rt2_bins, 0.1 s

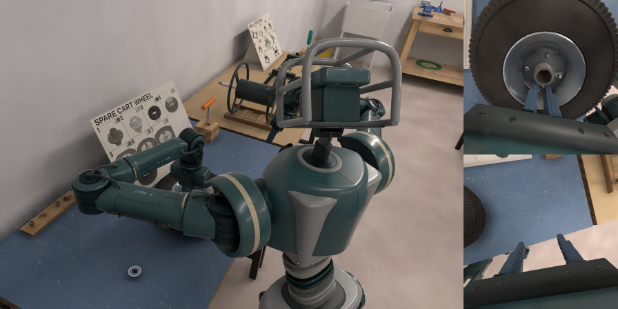R 392 -199 206, 31 3 -95, 49 -86 14, 64. L 350 153 89, 0 0 -100, -82 -57 0, 12. Base. Camera -394 574 844, 66 -50 -56, -55 -83 10

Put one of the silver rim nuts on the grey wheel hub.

0 128 128 128 128 128 128 107 128 129 127 127 129 129 255 128 128 128
